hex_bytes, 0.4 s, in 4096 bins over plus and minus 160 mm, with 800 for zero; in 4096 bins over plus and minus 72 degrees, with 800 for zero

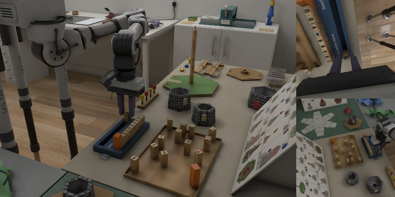R -69 442 815, 0 100 -1, -90 0 43, 26. Camera 495, 0 43 90, 100 0 0

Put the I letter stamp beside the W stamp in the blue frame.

87E6FC6D17FB7FC932C3D
